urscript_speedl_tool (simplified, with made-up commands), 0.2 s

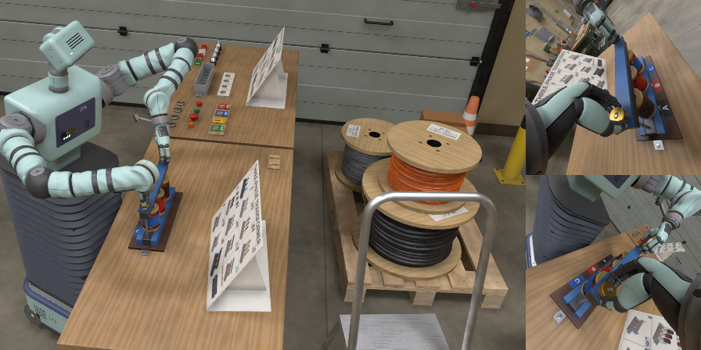R -309 1086 1351, 0 100 -1, -10 1 99, 23, tips 12 21 104, 21 57 105, 5 56 105. L -291 1086 1617, 0 100 1, -41 -1 91, 22, tips 14 -21 105, 20 -56 105, 4 -56 105. Base. Camera 2085, 3 58 82, 100 -6 0

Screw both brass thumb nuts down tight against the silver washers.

right: speedl(in_tool([0.002, -0.001, 0.000, 0.00, 0.01, 1.77]), a=5)
right: rq_move(230)
right: set_thumb([0.000, 0.000, 0.000])
right: set_index([0.000, 0.000, 0.000])
right: set_middle([0.000, 0.000, 0.000])
left: speedl(in_tool([-0.003, 0.003, 0.006, -0.02, 0.01, 1.80]), a=5)
left: rq_move(232)
left: set_thumb([0.000, 0.000, 0.000])
left: set_index([0.000, 0.000, 0.000])
left: set_middle([0.000, 0.000, 0.000])
set_base([0.000, 0.000, 0.00])
